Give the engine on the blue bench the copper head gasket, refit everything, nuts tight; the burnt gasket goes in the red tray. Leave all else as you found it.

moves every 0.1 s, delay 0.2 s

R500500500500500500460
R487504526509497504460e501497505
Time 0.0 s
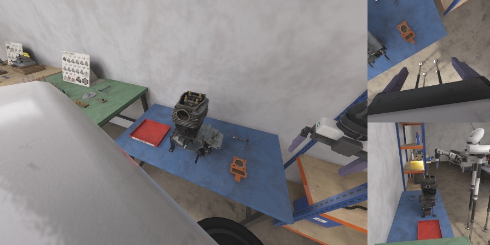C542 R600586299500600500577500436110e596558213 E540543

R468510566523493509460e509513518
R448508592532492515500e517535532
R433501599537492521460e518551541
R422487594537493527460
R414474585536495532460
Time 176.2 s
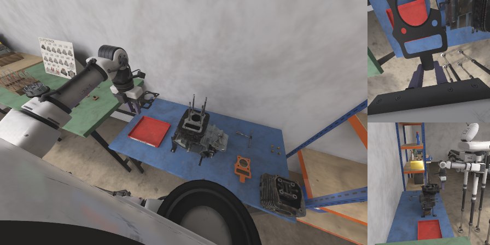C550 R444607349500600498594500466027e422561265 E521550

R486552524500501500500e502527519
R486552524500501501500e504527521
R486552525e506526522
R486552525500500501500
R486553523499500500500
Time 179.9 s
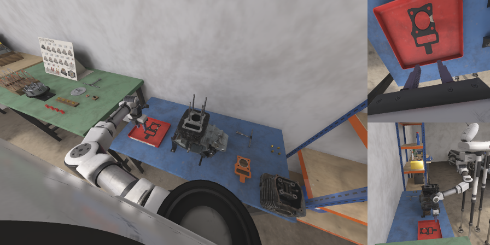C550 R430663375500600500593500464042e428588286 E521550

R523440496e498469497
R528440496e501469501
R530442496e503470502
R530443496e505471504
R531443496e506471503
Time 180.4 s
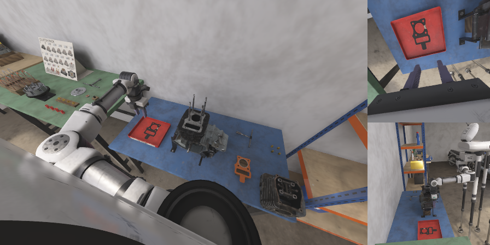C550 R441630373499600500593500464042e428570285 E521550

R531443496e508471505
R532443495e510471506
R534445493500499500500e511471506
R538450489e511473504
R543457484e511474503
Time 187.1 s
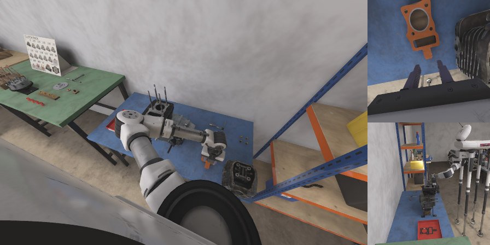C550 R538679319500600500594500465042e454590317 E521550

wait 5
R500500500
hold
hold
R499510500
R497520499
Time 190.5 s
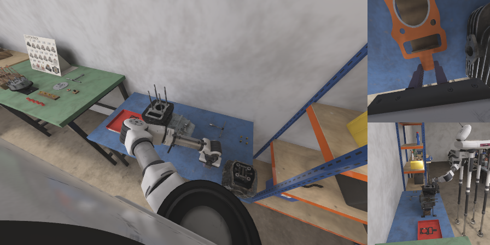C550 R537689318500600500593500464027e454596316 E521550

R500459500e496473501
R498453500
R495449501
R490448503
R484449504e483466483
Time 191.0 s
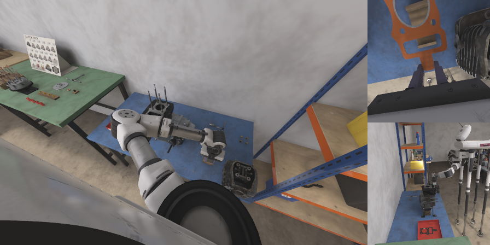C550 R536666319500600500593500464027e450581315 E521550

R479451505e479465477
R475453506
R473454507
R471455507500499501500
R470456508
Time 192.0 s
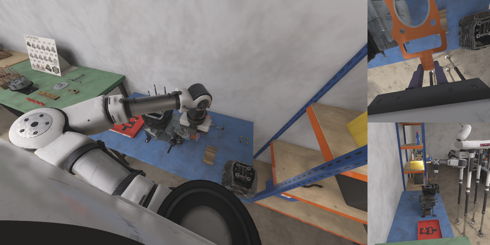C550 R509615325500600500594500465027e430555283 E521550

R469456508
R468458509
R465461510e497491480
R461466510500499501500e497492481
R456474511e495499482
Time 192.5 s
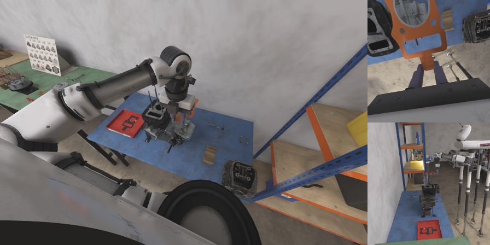C550 R492592329500600500593499464027e426550270 E521550

R452483512e495501482
R450492513e498493478
R452499513e499494481
R458502511e497502487
R464503509e497506494
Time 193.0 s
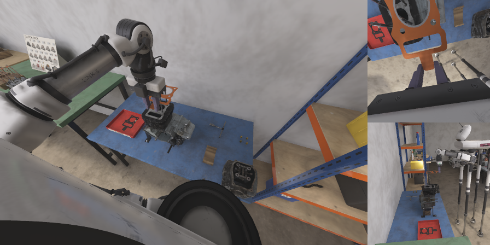C550 R466584335500600500594500465027e424548260 E521550

R473502507e498505497
R481501505e499503498
R491501503
R497501501
R500500500
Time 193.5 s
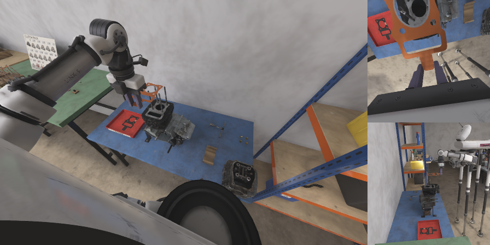C550 R453585339500600500594500465027e423550258 E521550

hold
B501500500
B509500500
B521499500
B530498500
B526497500
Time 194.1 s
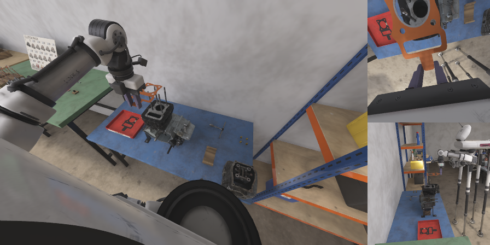C550 R453585339500600501594500465027e424551259 E521550

B513498500
hold
hold
hold
hold
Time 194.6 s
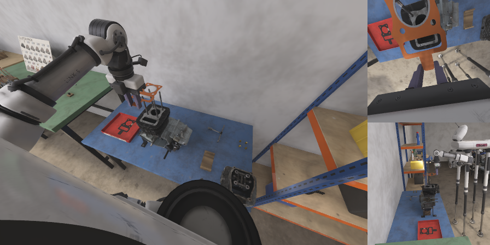C550 R453585339500600500594500465027e424551258 E521550

hold
hold
hold
hold
hold
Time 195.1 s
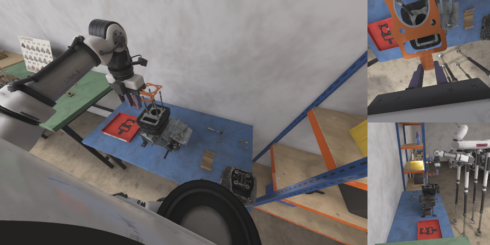C550 R453585339500600500594500465027e423550258 E521550

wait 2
R500505500
R500509499500501500500
R499511499
R499510499
R500509500
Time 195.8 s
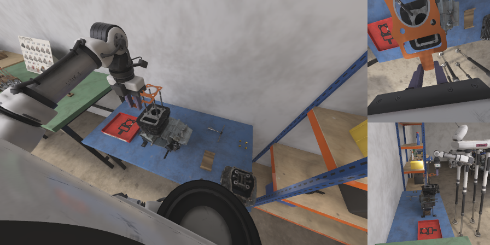C550 R453588338500600500593500464027e423552257 E521550

R500507500
R500506500
R500505500
R500505500
R500505500
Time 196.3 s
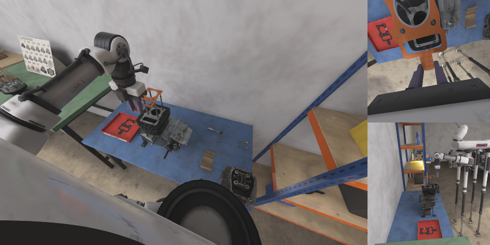C550 R453592338500600500593500464027e422555257 E521550

hold
hold
R500500500
hold
hold
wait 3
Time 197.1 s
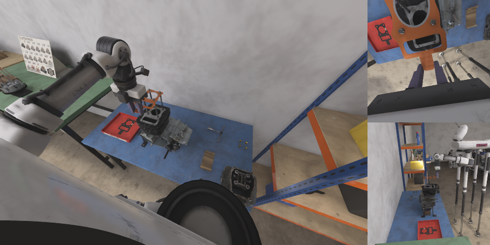C550 R453594338500600500593500464027e422556257 E521550

R500510500e500501499
R500521500
R499528500
R499531500
R500533500500500500500e497514499
R500532500
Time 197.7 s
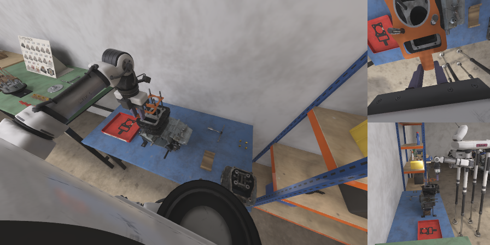C550 R453605338500600500593500464027e421561256 E521550

R500527500
R500522500
R500515500
R500510500
R500507500
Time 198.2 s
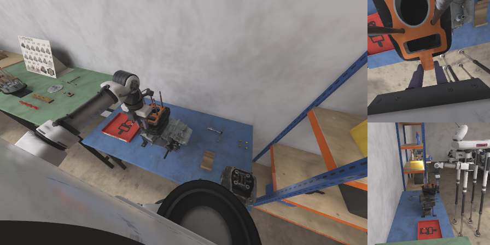C550 R453619338500600500593500464027e419567256 E521550

R500506500
R500504500
hold
hold
hold
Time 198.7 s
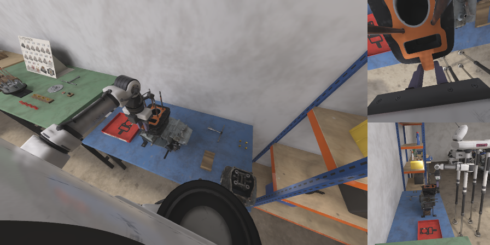C550 R453621338500600500593500464027e419569256 E521550

R500500500499500501515
hold
hold
hold
hold
hold
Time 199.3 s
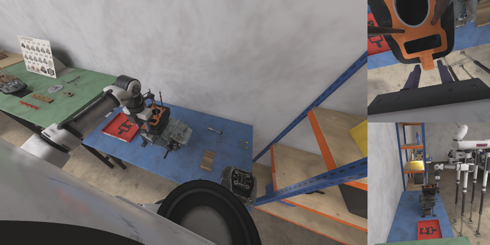C550 R453621338499600499593501464042e419569256 E521550

R500496500
R500489500e501492500
R500478500500500500540e502486500
R500467500500500500540e502483499
R501457501500500500540e504479503
R501449502500500500537e506475506
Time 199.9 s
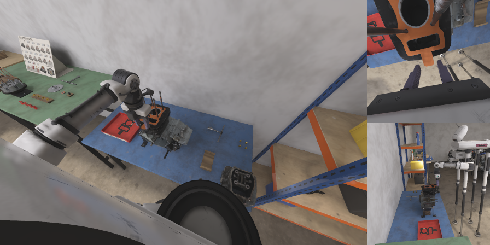C550 R453612338499600500593501464046e420564256 E521550

R504449510e508474513
R510455523e512474527
R515468536e515479539
R517485544e516489545
R516496541e515495541
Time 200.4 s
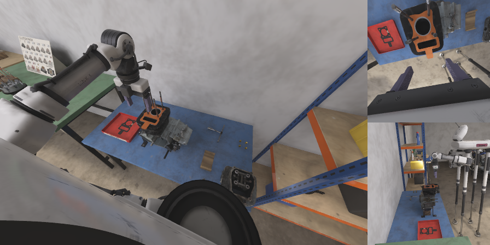C550 R456588348499600499593501464083e425551267 E521550

R513499532e513498532
R507500519e508499518
R503500508
hold
hold
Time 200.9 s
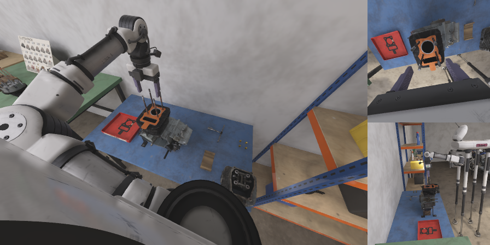C550 R462587362499600499593500464083e431549281 E521550

hold
hold
hold
R499501500
hold
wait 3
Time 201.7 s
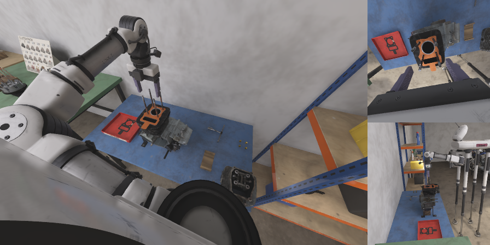C550 R461587362499600499593501464083e431549281 E521550

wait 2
R509495495
R520491490
R536492483500500499500e503491499
R548495477e504490500
R554496474e506489502
R556496474e508488506
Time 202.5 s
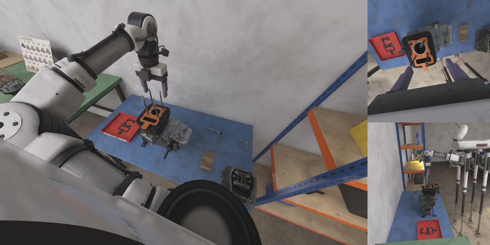C550 R476584355500600500594500465083e432546281 E521550

R556497473
R556496473e509501519
R556496473500500499500e513502524
R556497474e517493522
R556496473e522485521
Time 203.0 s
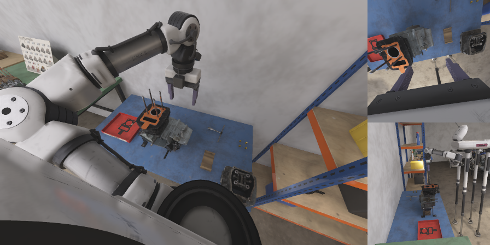C550 R506582341500600500594500465083e437543288 E521550

R557496473e525495530
R556498473500500499500e529496532
R556500473e532499534
R554504470e536501535
R553509469500500499500e539510539
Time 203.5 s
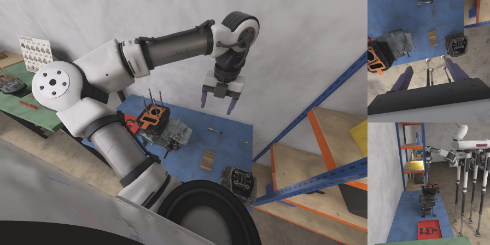C550 R536581327500600500594500465083e452538303 E521550

R550517468e540507533
R546524468e541509530
R539532467e540514528
R534538467500500499500e537512523
R528544469e535522523
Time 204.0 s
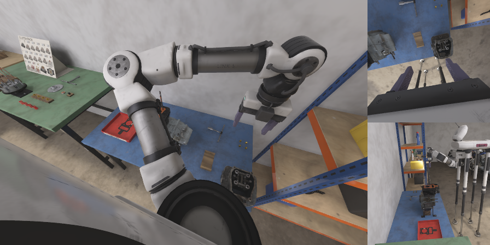C550 R562591310500600500594500465083e474543321 E521550

R523548471e535528522
R520552474
R517554479
R512557484
R508559489e519524509
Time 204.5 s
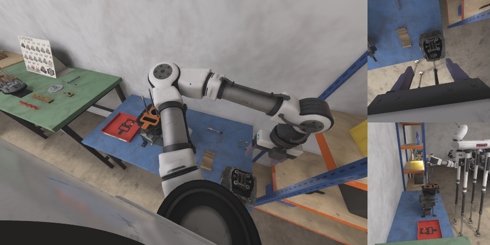C550 R574618296500600500594500465083e493554331 E521550

R505560494e514526508
R503560498500500499500e512529506
R501559499e510530505
R500556500e507531504
R500544501e506526502
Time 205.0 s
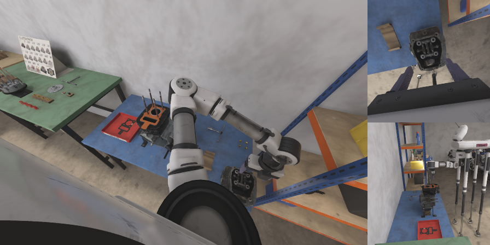C550 R577650292500600500594500465083e501570335 E521550

R500530501e504517501
R500515500
hold
hold
hold
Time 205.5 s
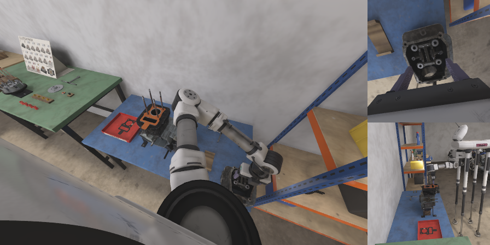C550 R577665292500600500594500465083e504578336 E521550

hold
hold
hold
R501499501
hold
R500500500
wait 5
R499508500
R499516500
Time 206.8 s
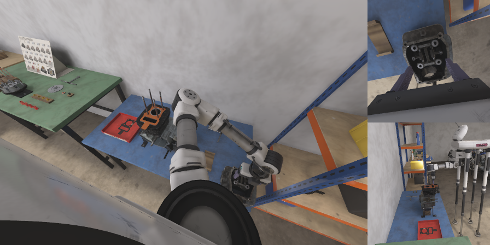C550 R577665292500600500594500465083e504578336 E521550

R499519500
R499518500
R500516501
R500513500500500500527
R499509500
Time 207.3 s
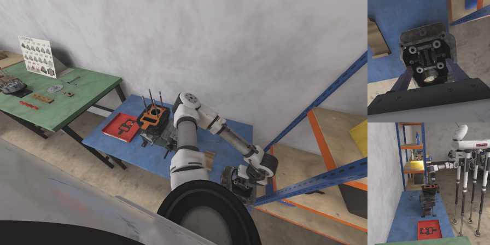C550 R576673292500600500594500465083e504584336 E521550

R500505500
hold
hold
hold
hold
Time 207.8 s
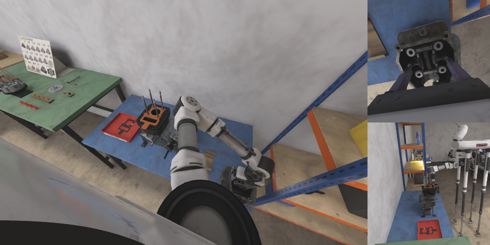C550 R576676292500600500594500465088e505586336 E521550

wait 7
R501497500e501494501
R501494500
R501490500
R501486500
R500479500
R499473499
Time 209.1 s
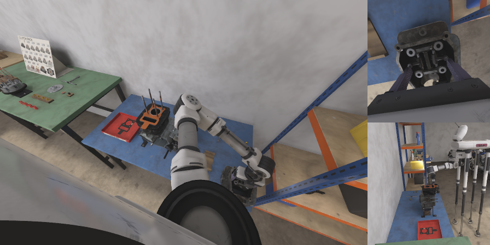C550 R576675292500600500594500465088e504583336 E521550

R499464499
R500455499e495472499
R501447500e495467498
R500443500e491467497
R498441502e488467495
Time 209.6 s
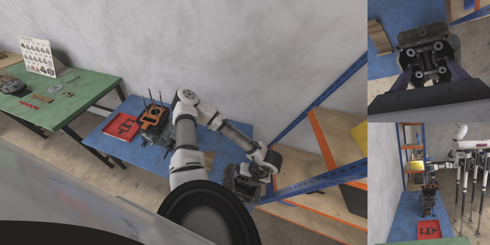C550 R576659292500600499594500465088e502573335 E521550

R496442503e485470494
R494442506e482471492
R492443509e478473491
R488445513e475476489
R486446515e473479488
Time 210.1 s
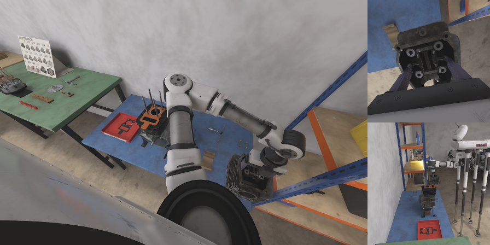C550 R574631294500600499594500465088e493558332 E521550

R483447518501499500500e471481487
R482448520
R480449521
R479450522
R479450522
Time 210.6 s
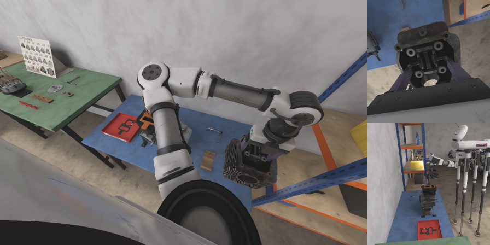C550 R565605303499600499594500465088e478550326 E521550

R479450522e479489486
R477451523e480488485
R474453524
R471456524
R467459525e478488480
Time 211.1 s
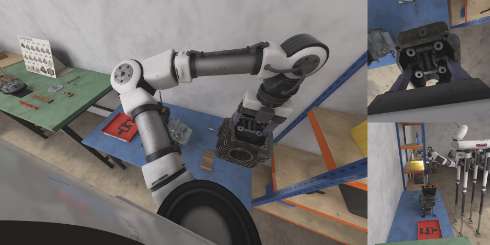C550 R553582314500600499594500465088e466546319 E521550

R463464525500500500500e475483474
R460468525e475488475
R457474525e475489473
R455479525e475491472
R453484524e476490469
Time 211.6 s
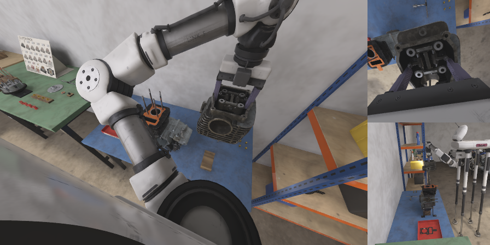C550 R534565327500600499593500464088e453542307 E521550

R452487523e479493472
R451491523e481492471
R451493522e484497476
R451493522e487501482
R451493522e490501485
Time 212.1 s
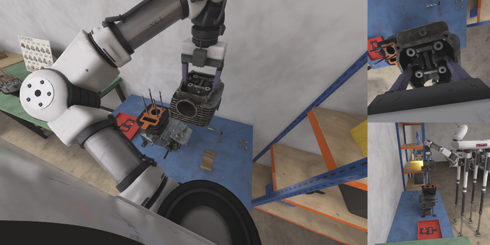C550 R508562340501600500593499464087e441540292 E521550

R451493522e492499487
R450493521500499501500e494498488
R451493522e497499494
R452494522e499496494
R457494520e500495496
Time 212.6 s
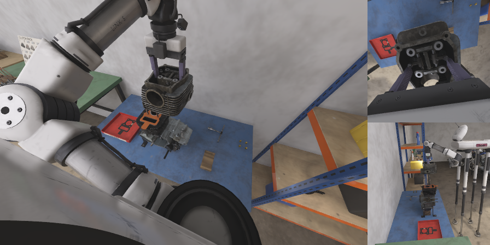C550 R482562351500600499593500464087e436542285 E521550

R463493516e501497500
R474495511e501500501
R484498507
R493497504
hold
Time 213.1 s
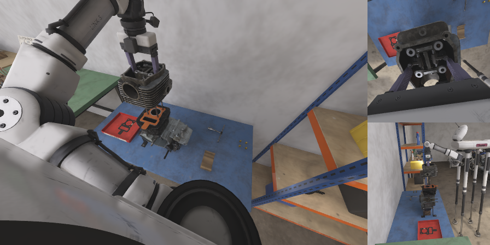C550 R462563360500600500593500464087e435543284 E521550

hold
hold
hold
hold
hold
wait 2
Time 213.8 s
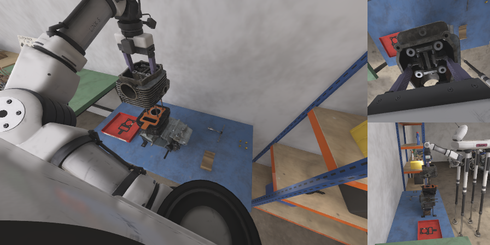C550 R461564361500600500593500464087e435543284 E521550

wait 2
R501495498
R501497498
R500497498501499500500
R500496499
R500496499
R500496498
hold
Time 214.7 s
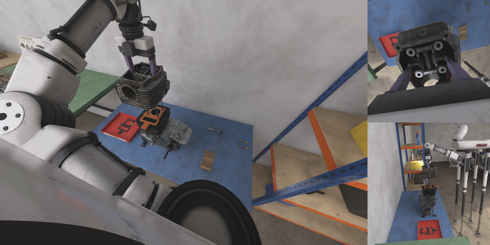C550 R461566361500600501594500465087e434544284 E521550

R500493498
hold
hold
R500500499e502492496
R500509499e500491492
R499513498e498496493
